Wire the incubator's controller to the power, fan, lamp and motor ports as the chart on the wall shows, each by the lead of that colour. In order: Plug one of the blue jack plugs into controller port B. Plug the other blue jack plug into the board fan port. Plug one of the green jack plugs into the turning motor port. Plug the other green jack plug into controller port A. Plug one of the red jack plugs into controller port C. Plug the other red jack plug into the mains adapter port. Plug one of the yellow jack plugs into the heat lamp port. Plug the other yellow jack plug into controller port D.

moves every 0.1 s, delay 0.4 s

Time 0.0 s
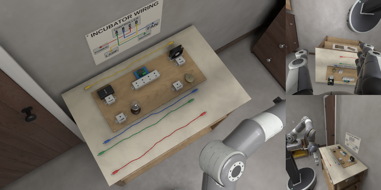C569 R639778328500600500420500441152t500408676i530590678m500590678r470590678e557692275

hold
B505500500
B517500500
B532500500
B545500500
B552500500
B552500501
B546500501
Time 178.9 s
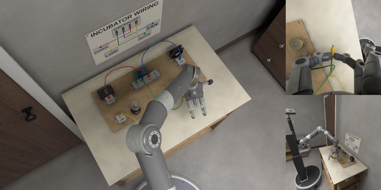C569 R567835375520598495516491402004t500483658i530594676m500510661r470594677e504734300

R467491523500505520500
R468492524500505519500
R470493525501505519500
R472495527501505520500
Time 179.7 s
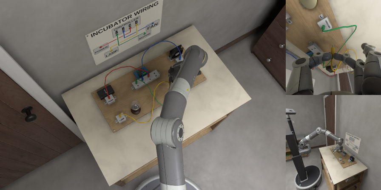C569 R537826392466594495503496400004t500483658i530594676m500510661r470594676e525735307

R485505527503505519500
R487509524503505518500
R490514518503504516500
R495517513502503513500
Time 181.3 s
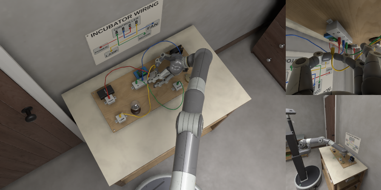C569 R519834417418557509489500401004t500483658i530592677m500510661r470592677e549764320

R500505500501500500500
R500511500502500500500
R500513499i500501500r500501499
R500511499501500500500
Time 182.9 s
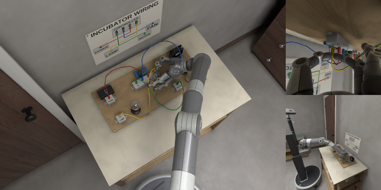C569 R519843417418557511489504401004t500483658i530594676m500510661r470595676e548767321

R500505500t500513493m500481488
R500506500t500514492m500478486
R500506500t500516491m500476484
R500507499t500517489m500474482
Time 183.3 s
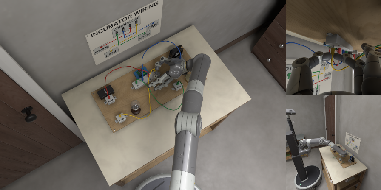C569 R519844417418557512489505401004t500483658i530594676m500510661r470595676e548768321

R500508499
R500509500
R500510500
R500510499
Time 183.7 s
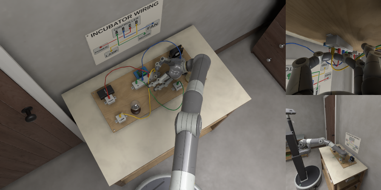C569 R519844417418557512489505401004t500483659i530594676m500510661r470595676e548768322

hold
hold
hold
R500504500t500514491i500503499m500478485r500503499
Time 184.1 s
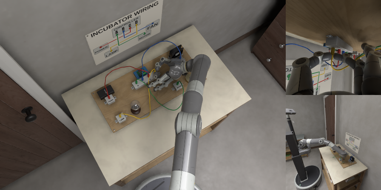C569 R519846417418557512489505401004t500483659i530594676m500510661r470595676e548769322

R500501500500500500500t500503495i500514493m500495493r500513493
Rt500488500i500521487m500515499r500521488
R501499500t500482500i500524484m500522500r500526483
R506491499t500482501i500518487m500523502
R511483498500501500500t500489500i500510493m500512501
R514473494500502499500t500496500i500504496
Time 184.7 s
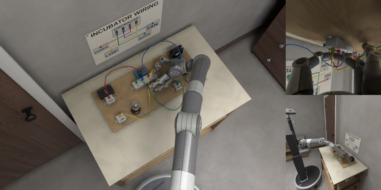C569 R519846417418557512489505401004t500483658i530599675m500510660r470599674e548769322

R514465490500504499500
R508462482499506498500i500502498
R502464475498508498500i500503497
R499467469499509498500i500503497r500501499
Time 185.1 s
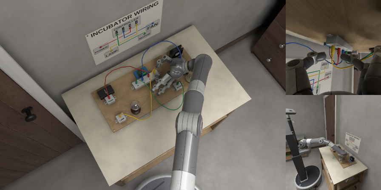C569 R521842417418556512488505401042t500466658i530624658m500532660r470624658e549766321

R499470464498509498500i500505496
R498472459498509497500i500503497
R498474456498509497500r500502498
R498477454497510498500i500505496
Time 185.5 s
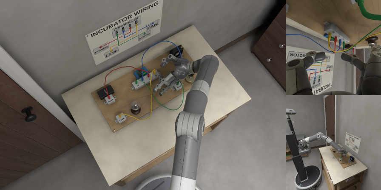C569 R525827409421558520479505402044t500465658i530621660m500532660r470624658e545745313

R498482453496510498500i500503497
R498490452496511497500
R498498452497512497500i500504496
R498510462497511498500i500503497
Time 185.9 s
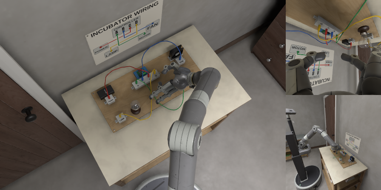C569 R525815392427561531464504407044t500465658i530620661m500532660r470623659e536721296

R499523477497508498500i500503497
R499528490497504498500i500503497
R500524497i500503497
R500515499i500503497
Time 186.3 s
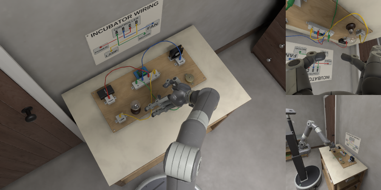C569 R524810371436565541448502415044t500465658i530619662m500532660r470623659e531705275

R500506500500501500500i500503497
hold
R500499500500500500500i500505496
R500500500
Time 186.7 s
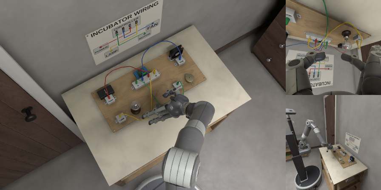C569 R524820365440567544441500419044t500465658i530618663m500532660r470623659e530704274

hold
Ri500505496
Ri500505496
hold
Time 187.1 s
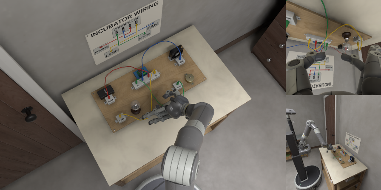C569 R524821365441567544440500420044t500465658i530616664m500532660r470623659e530705275

hold
Ri500502498
hold
hold
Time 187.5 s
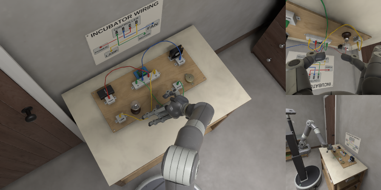C569 R524822365440567544441500420044t500465658i530623659m500532660r470623659e530705275

hold
hold
hold
hold
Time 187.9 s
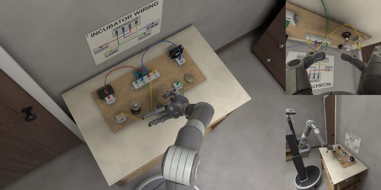C569 R524822365440567544441500420044t500465658i530623659m500532660r470623659e530705275

hold
hold
hold
hold
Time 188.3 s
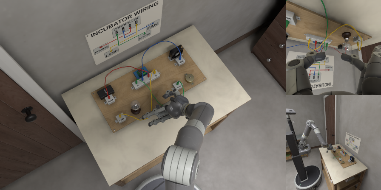C569 R524822365440567544441500420044t500465658i530623659m500532660r470623659e530705275

done
